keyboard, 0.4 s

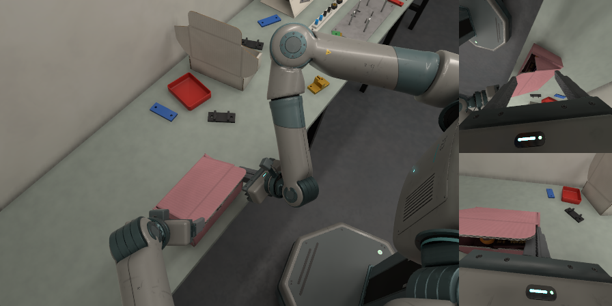R 10 917 484, -65 56 51, 64 5 77, 2. L -118 814 285, 14 88 44, -99 14 4, 103. Base. Camera 1825, 1 86 51, 100 -1 0

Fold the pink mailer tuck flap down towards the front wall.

R> x1 L> d32 f3 w67 k11 e25 l7 z23
